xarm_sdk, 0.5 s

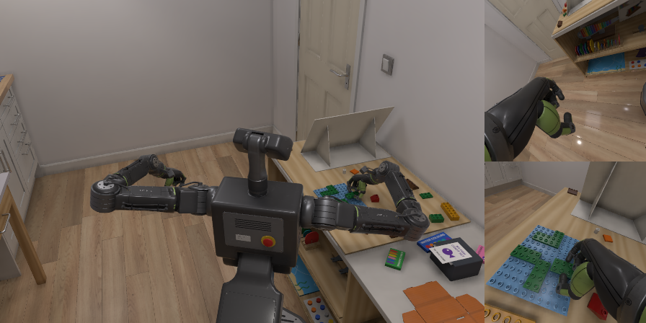R 461 -319 29, -20 32 -93, 86 51 -1, 15, tips 17 25 107, 17 67 108, 6 44 67, -10 42 60, -21 41 53. L 279 423 92, 1 1 -100, -92 39 -1, 18, tips 17 -24 106, 17 -70 108, 7 -44 74, -10 -40 66, -21 -39 59. Base. Camera -1046 -244 1118, 82 23 -52, 24 -97 -5
right.set_servo_cartesian([460.7, -319.4, 29.4, -179.3, -22.3, 120.6])
right.set_gripper_position(135)
right.move_thumb(16.7, 25.3, 106.7)
right.move_index(17.4, 67.4, 108.1)
right.move_middle(6.3, 43.6, 66.6)
right.move_ring(-9.6, 41.7, 59.6)
right.move_little(-21.3, 40.7, 53.5)
left.set_servo_cartesian([278.6, 422.6, 92.2, -179.6, 0.5, -113.2])
left.set_gripper_position(157)
left.move_thumb(17.3, -24.0, 106.4)
left.move_index(16.9, -69.6, 108.0)
left.move_middle(6.6, -43.8, 74.0)
left.move_ring(-9.7, -40.2, 65.7)
left.move_little(-21.1, -39.1, 59.4)
base.move(0.0, 0.0, 0.0)

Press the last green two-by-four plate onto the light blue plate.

right.set_servo_cartesian([464.2, -313.1, 19.3, -178.2, -26.4, 120.1])
right.set_gripper_position(105)
right.move_thumb(17.2, 26.3, 105.7)
right.move_index(17.9, 64.3, 107.0)
right.move_middle(6.2, 43.6, 66.7)
right.move_ring(-9.7, 41.7, 59.7)
right.move_little(-20.9, 40.7, 52.9)
left.set_servo_cartesian([278.9, 422.6, 92.1, -179.5, 0.5, -113.2])
left.set_gripper_position(159)
left.move_thumb(17.6, -24.3, 107.0)
left.move_index(16.9, -69.8, 108.1)
left.move_middle(6.6, -44.0, 73.7)
left.move_ring(-9.7, -40.2, 65.8)
left.move_little(-20.8, -39.2, 59.5)
base.move(0.1, 0.1, 0.0)
